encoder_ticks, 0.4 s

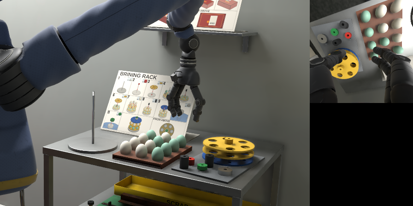R joints 126 22 -123 102 -65 29 69, 769 -78 982, 0 1 -100, -14 99 1, 76, tips 0 -56 177, 15 42 178, -15 42 178. Torso joints 565. Base. Camera -305 -1405 1358, 56 80 -20, 82 -57 4
3484,2297,647,3206,1306,2376,2828,76,0,-56,177,15,42,178,-15,42,178,565,0,0,2048

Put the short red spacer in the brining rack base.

3460,2339,621,3248,1330,2321,2789,46,0,-38,177,15,30,178,-15,30,178,564,0,0,2048
